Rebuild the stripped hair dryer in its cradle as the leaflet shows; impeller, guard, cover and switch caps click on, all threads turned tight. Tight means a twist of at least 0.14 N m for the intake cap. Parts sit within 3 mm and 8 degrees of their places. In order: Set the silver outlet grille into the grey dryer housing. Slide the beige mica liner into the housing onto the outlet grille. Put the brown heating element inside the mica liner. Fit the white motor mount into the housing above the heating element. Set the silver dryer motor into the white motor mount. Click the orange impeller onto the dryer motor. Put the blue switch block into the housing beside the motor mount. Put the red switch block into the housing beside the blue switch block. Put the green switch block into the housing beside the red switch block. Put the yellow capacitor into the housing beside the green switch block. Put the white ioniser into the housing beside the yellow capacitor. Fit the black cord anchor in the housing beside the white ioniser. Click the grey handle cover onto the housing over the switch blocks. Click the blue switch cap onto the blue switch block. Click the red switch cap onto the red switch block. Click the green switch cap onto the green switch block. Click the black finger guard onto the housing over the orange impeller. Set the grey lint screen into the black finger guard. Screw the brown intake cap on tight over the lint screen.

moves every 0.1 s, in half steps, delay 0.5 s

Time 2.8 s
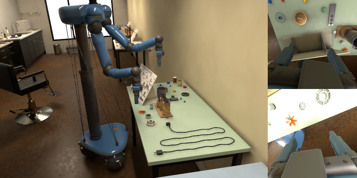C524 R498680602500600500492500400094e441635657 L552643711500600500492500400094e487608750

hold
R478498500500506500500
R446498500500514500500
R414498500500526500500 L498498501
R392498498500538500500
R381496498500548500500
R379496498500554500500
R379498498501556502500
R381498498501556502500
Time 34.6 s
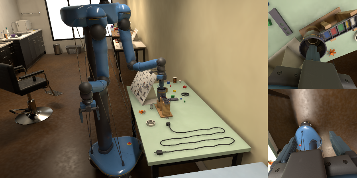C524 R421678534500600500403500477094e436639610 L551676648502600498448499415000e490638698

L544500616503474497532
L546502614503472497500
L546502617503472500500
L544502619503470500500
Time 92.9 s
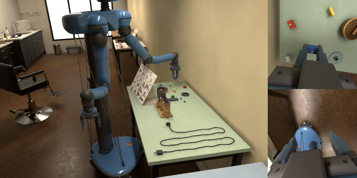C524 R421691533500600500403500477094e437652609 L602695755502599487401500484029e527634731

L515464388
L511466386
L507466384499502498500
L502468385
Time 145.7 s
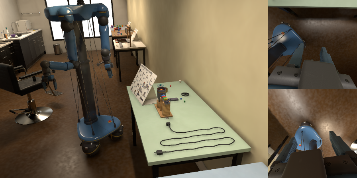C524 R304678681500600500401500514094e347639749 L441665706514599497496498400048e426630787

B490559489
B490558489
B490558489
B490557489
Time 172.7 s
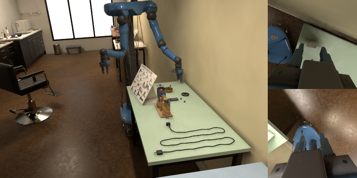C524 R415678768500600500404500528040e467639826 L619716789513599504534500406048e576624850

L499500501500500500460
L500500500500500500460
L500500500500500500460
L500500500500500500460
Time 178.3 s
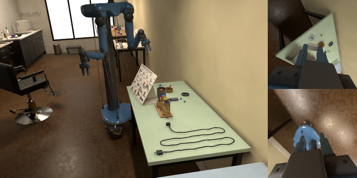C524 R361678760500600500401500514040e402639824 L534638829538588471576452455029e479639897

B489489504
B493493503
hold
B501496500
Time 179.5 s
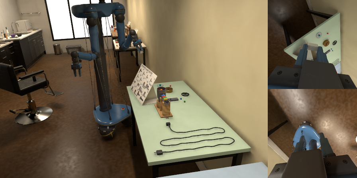C524 R344678752500600500400500510040e382639815 L514638828539588472578453458029e456639891

B515443500
B516439500
B516437500
B517437500
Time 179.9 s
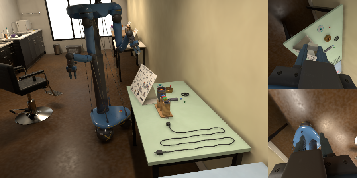C524 R334678733500600500400500510040e373639797 L504638809539588472577452458029e447639873

B516438500
B516439500
B515442500
B514446500
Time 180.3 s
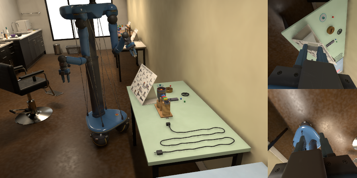C524 R323678709500600500400500510040e360639772 L493638785539588472577453458029e435639848

B513450500
B512455500
B510461500
B508467500
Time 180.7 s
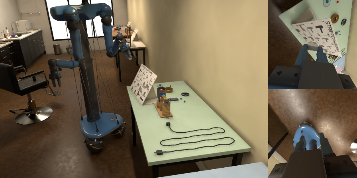C524 R310679683500600501400500510040e348639747 L480638759539588473577452458029e422639823

B507474500
B505482500
B503490500
hold
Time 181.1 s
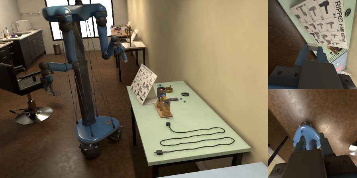C524 R300679663500600501400500510040e339639728 L470638739539588473577452458029e413639804

B502499500
B504499500
B506497500
B509496500
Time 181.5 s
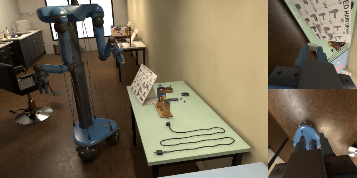C524 R295679653500600501400500510040e335639720 L465638729539588473577453458029e409639796

B512494500
B514493501
B515492501
B518491501
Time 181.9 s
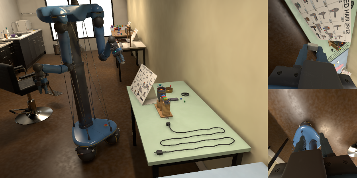C524 R296678653500600500400500510040e336639718 L466638729539588472577452458029e410639795

B520490501
B522490501
B524489501
B526487501
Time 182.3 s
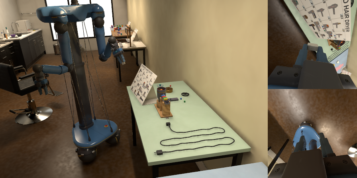C524 R298679647500600500400500510040e338639712 L468638723539588473577452458029e412639788

B528486501
B530485502
B532484502
B533484501
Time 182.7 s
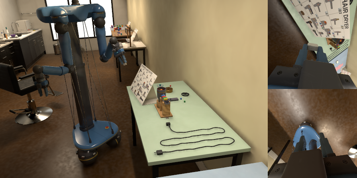C524 R302678639500600500400500510040e342639705 L472638716539588472578452459029e415639781

B535483501
B536482502
B537482502
B539481502
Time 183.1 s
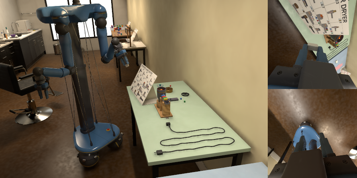C524 R309678624500600500400500509040e349639688 L478638702539588473578452459029e422639765

B540480502
B541480502
B541480502
B542479502
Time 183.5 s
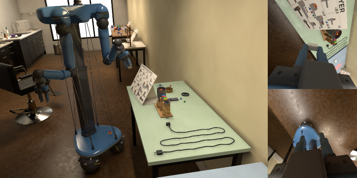C524 R316678608500600500400500509040e356639672 L485638686539588473578452459029e429639749

B543479502
B544479502
B543479502
B544479502
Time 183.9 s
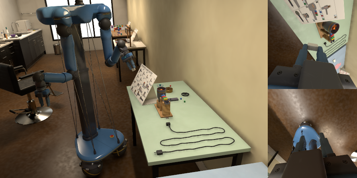C524 R325678589500600500400500508040e365639653 L494638668540588473578452460029e437639731

B544478502
B544478502
B544479502
B544479502
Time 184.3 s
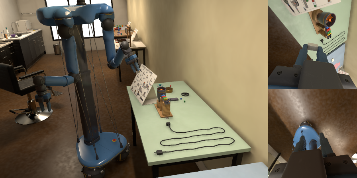C524 R335678569500600500400500507040e374639634 L503638649540588473578452460029e446639712

B543479502
B542479502
B541480502
B541480502
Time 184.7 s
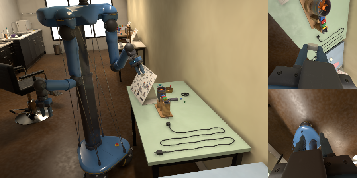C524 R345678549500600500400500507040e384639614 L512638630540588474579452461029e455639692

B540480502
B539481502
B538482502
B537482502
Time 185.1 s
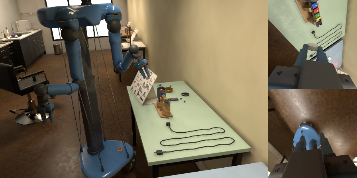C524 R355678529500600500400500506040e393639594 L522638612540588474579453461029e464639673

B535483501
B533484501
B532484502
B530485502
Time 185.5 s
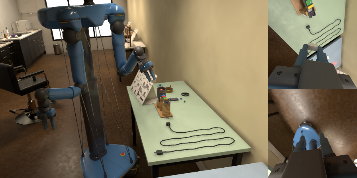C524 R364679511500600500400500505040e402639577 L530638594540588474579453462029e472639656

B528486501
B527487501
B525488501
B523489501
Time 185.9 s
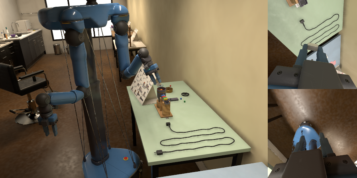C524 R371679497500600501400500505040e407639565 L537638581540588474579453462029e478639645

B521490501
B518491501
B516492501
B514493501
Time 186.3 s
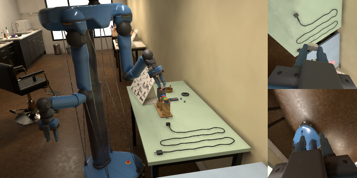C524 R378679484500600500400500505040e414639552 L543638569540588475580453462029e484639632

B512494500
B509495500
B507496501
B505498501
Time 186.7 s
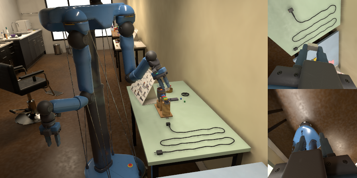C524 R383679474500600501400500504040e419639543 L548638560540588475580453463029e488639623

hold
hold
hold
hold
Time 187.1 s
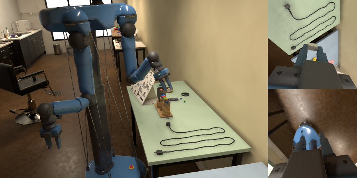C524 R386679468500600501400500504040e422639536 L551638554540588475580453463029e491639617

hold
hold
E503501
E519503
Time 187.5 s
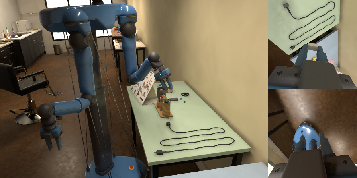C524 R386678467500600500400500504040e422639536 L552638553541588475580453463029e492639616

E548506
E582510
E610514
E627516
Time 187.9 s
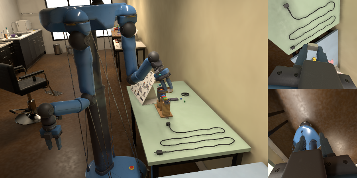C524 R386679468500600500400500504040e422639536 L551638554541588475580452463029e492639616

E629516
E616515
E589511
E553507
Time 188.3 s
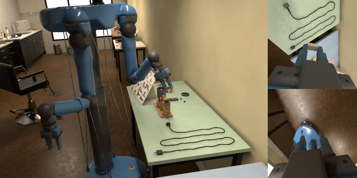C524 R386678468500600500400500504040e422639536 L551638554541588475580452463029e492639616

hold
hold
hold
hold
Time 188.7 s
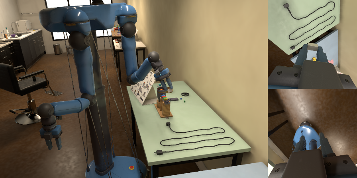C524 R386678467500600500400500504040e422639536 L552638553541588475580453463029e492639616

hold
hold
L502518527502494501500
L506538554505486504500
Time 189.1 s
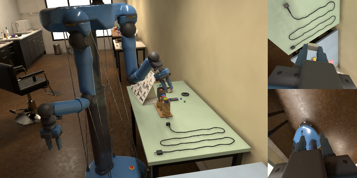C524 R386678468500600500400500504040e422639536 L551638554541588475580452463029e492639616

L509552577507478509500
L509560593512472514500
L507566598515466517500
L505566597514464519500
L506566596514464523500
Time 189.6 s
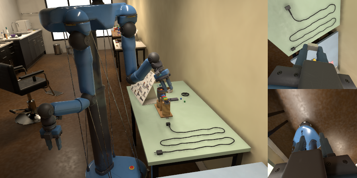C524 R386679467500600500400500504040e422639536 L552641557541589477581454465029e490639618

L505566597513462525500
L503566597512466524500
L503562592510470524500
L504550580509478521500
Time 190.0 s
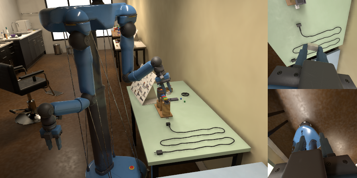C524 R386678468500600500400500504040e422639536 L554657580532595495593468484029e481639627

L504536562507486516500
L503518536505492509500
hold
L500500500
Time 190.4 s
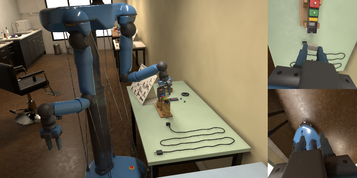C524 R386678467500600500400500504040e422639536 L555671601512599509599487507029e478639626

hold
L500502500
L503514499500500506500
L503528499502500512500
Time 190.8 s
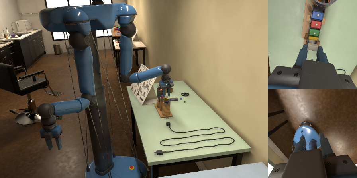C524 R386678468500600500400500504040e422639536 L555676610504599512599495514029e479639624

L503528499
L502522501501500503500
L500516500
L498514499
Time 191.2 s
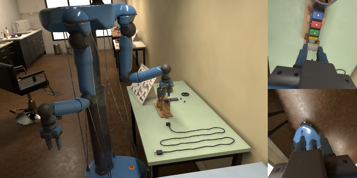C524 R386678468500600500400500504040e422639536 L555678610502599513599496514029e480639624

L498518499
L499520502
L500512500
hold
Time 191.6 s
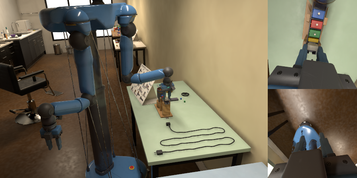C524 R386678468500600500400500504040e422639536 L556683610498599514599500514029e481639624

hold
hold
L500502500500500500510
L500502500500500500509
